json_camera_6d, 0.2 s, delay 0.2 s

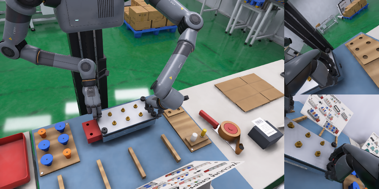R -219 84 941, -8 73 68, 27 68 -69, 35, tips 17 21 124, 26 72 125, 6 72 125, -13 40 66. L 61 91 967, -8 73 68, 57 59 -57, 35, tips 16 -21 123, 26 -73 125, 6 -73 125, -13 -40 66. Base. Camera 821, 9 -73 -68
{"right": {"position": [-0.219, 0.084, 0.941], "rotation": [0.961, -0.126, 0.247, 0.265, 0.676, -0.687], "gripper": 0.035, "thumb": [0.017, 0.021, 0.124], "index": [0.026, 0.072, 0.125], "middle": [0.006, 0.072, 0.125], "ring": [-0.013, 0.040, 0.066]}, "left": {"position": [0.061, 0.091, 0.967], "rotation": [0.820, -0.340, 0.461, 0.567, 0.591, -0.573], "gripper": 0.035, "thumb": [0.016, -0.021, 0.123], "index": [0.026, -0.073, 0.125], "middle": [0.006, -0.073, 0.125], "ring": [-0.013, -0.040, 0.066]}, "base": [0.000, 0.000, 0.000]}

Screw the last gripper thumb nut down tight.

{"right": {"position": [-0.219, 0.083, 0.941], "rotation": [0.438, -0.593, 0.676, 0.895, 0.355, -0.269], "gripper": 0.035, "thumb": [0.017, 0.021, 0.124], "index": [0.026, 0.072, 0.125], "middle": [0.006, 0.072, 0.125], "ring": [-0.013, 0.040, 0.066]}, "left": {"position": [0.059, 0.091, 0.969], "rotation": [0.142, -0.668, 0.730, 0.986, 0.160, -0.045], "gripper": 0.035, "thumb": [0.016, -0.021, 0.123], "index": [0.026, -0.073, 0.125], "middle": [0.006, -0.073, 0.124], "ring": [-0.013, -0.040, 0.067]}, "base": [0.000, 0.000, 0.000]}
